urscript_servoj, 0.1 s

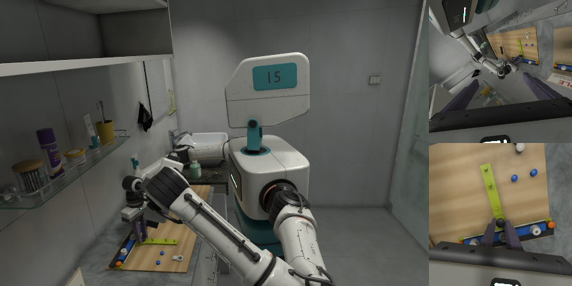R joints 80 30 -86 81 -99 88 -92, 529 -160 36, 1 0 -100, 60 80 0, 25. L joints 106 77 -70 111 145 -71 26, 379 171 424, 16 -86 -48, 39 50 -77, 128. Torso joints 381. Base. Camera 296 804 765, -11 -94 -33, -99 13 -7
servoj([1.3931, 0.5266, -1.4959, 1.4192, -1.7282, 1.5312, -1.6020]) # right
rq_move(206) # right
servoj([1.8548, 1.3482, -1.2283, 1.9365, 2.5254, -1.2374, 0.4549]) # left
rq_move(0) # left
set_torso([0.381])
set_base([0.000, 0.000, 0.0000])

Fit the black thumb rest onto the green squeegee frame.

servoj([1.3716, 0.5193, -1.5067, 1.4011, -1.7377, 1.5093, -1.6108]) # right
rq_move(226) # right
servoj([1.8537, 1.3411, -1.2301, 1.9285, 2.5232, -1.2387, 0.4544]) # left
set_base([0.000, 0.000, -0.0002])
